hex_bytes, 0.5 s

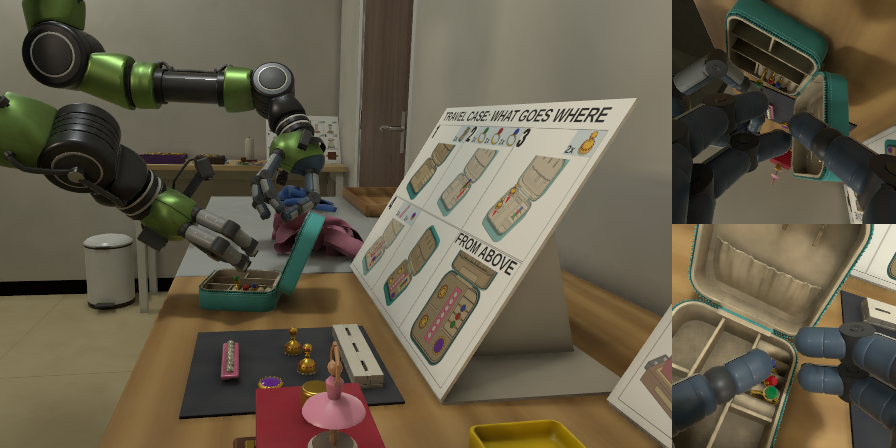R -104 181 635, 85 52 4, 28 -39 -88, 12, tips 0 -15 129, 12 14 130, -12 14 130. L -79 132 753, -17 68 -71, 93 36 12, 5, tips 0 12 145, 12 -18 147, -12 -2 143. Base. Camera 1040, 1 20 98, 100 -3 0

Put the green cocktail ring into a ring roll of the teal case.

8A58587338529F73D1E6C800800800800800800800800800800800800800800800F5F800800800800800800800800800800800800
